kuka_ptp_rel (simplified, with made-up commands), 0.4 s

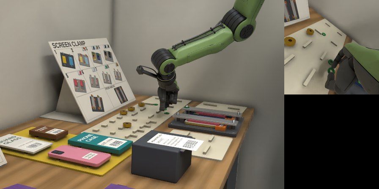R joints -7 28 73 -94 132, 250 -469 27, -1 -3 -100, -72 -70 3, 6, tips 18 32 106, 18 61 108, 7 45 65, -10 42 58. Torso joints 903. Base. Camera 902 616 345, -45 -87 -20, -89 45 4

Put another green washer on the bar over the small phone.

PTP_REL {A1 -2.67, A2 -3.73, A3 12.01, A4 -10.47, A5 4.23}
GRIP(0.0)
